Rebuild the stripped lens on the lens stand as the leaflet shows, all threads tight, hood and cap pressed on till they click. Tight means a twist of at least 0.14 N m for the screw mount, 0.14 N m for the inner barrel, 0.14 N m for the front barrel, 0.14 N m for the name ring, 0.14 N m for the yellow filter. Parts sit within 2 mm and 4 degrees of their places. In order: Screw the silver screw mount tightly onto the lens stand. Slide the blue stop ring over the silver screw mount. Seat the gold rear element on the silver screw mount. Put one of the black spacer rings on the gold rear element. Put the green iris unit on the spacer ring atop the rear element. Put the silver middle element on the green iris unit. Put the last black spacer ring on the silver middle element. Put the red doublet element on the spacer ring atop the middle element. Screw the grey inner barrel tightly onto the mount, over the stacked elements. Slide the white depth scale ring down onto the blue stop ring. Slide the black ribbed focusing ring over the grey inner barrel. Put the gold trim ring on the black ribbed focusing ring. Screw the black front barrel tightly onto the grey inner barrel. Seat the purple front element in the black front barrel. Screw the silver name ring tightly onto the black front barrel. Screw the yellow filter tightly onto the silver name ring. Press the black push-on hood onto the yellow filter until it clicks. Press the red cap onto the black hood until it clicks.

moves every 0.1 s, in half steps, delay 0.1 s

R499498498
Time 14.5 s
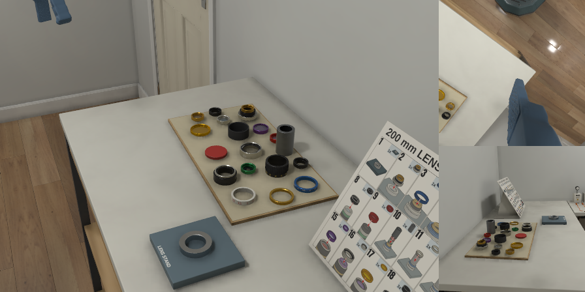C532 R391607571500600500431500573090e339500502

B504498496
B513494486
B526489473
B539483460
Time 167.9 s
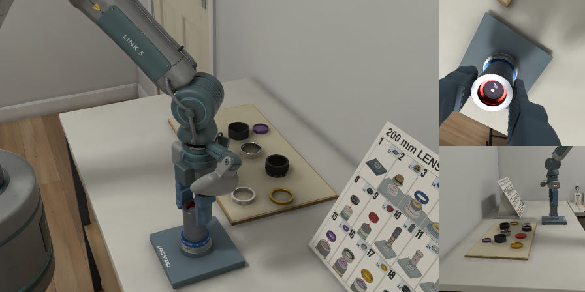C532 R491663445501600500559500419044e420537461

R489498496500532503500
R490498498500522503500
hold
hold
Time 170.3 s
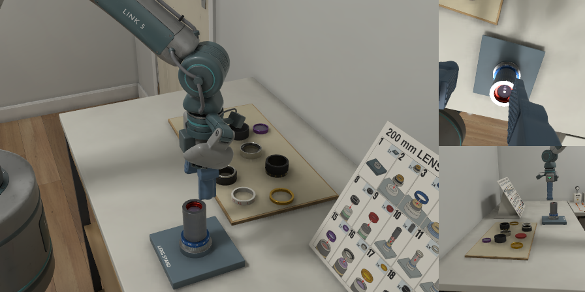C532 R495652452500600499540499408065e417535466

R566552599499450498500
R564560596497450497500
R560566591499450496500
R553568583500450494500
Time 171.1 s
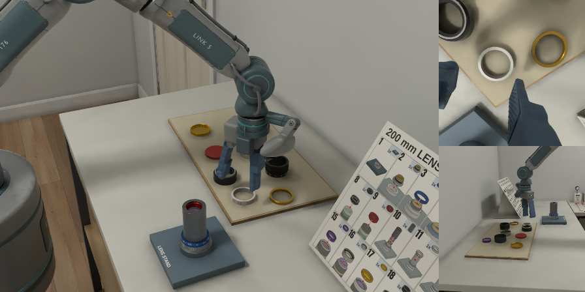C532 R518675487503600497588496452065e440553481

R504518507502488496500
R500506503
hold
hold
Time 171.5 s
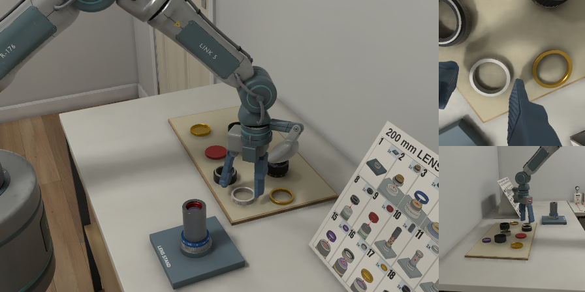C532 R520680489504600498592495462065e443557482

hold
hold
R497496503
hold
hold
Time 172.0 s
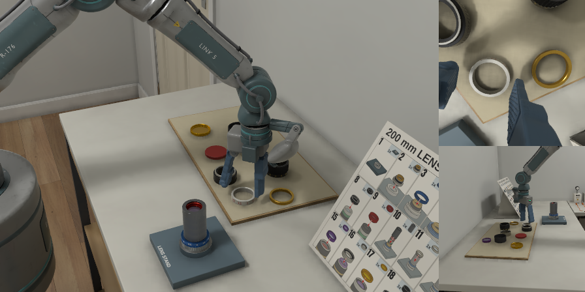C532 R520680489505600498592495462065e443557482

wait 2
R497502500
R497506500
R497510500
R498508501
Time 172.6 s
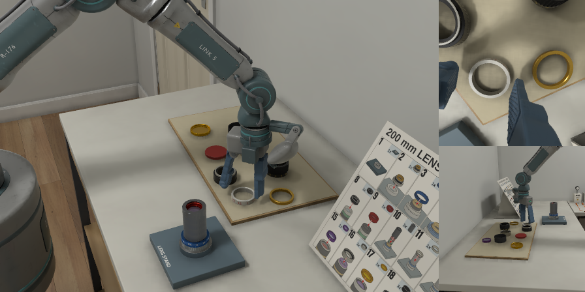C532 R520681489505600498592495462065e443557482

R497508503
R497508503
R497510500
R497510500
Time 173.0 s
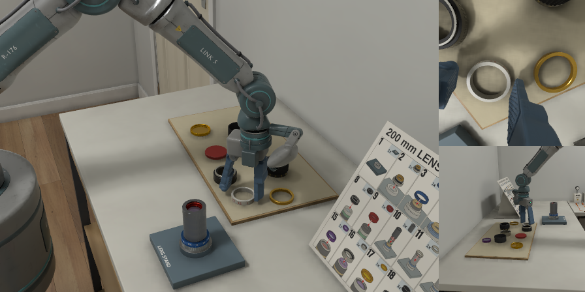C532 R520683489504600498592495462065e444558483

R497510500
R498508501
R498504501
hold
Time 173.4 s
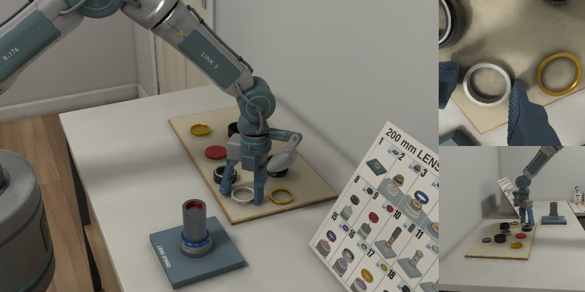C532 R520686489505600498592495462065e445559483

hold
R496498501500500500476
hold
hold
R498498501
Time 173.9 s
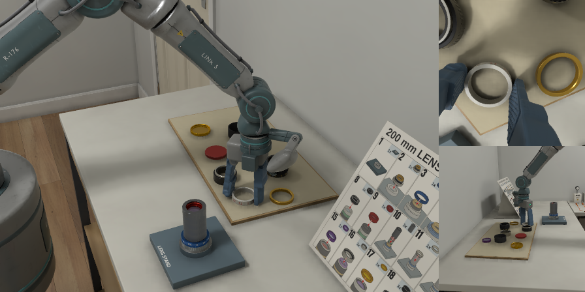C532 R520686489505600498592495462055e445559483

hold
hold
R497482500
R497466500
